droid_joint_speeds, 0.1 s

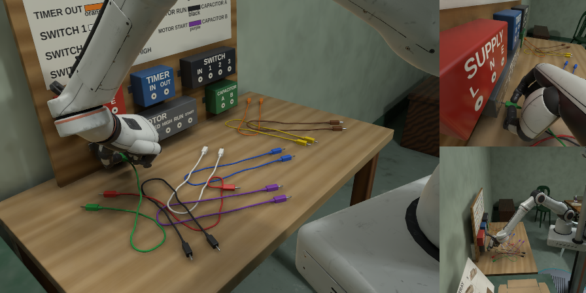R joints -40 53 87 -80 61 153, 702 304 46, 47 15 -87, 30 -96 0, 0, tips 25 51 154, 26 79 157, 9 64 88, -14 62 79, -31 60 72. Torso joints 576. Base. Camera -104 423 497, 79 -37 -48, -44 -90 -4

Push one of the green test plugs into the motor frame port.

[0.01, 0.00, -0.01, 0.01, 0.00, -0.02, 1.00, 0.000, 0.000, 0.000, 0.000, 0.000, 0.000, 0.000, 0.000, 0.000, 0.000, 0.000, 0.000, 0.000, 0.000, 0.000, 0.000, 0.000, 0.000, 0.00]
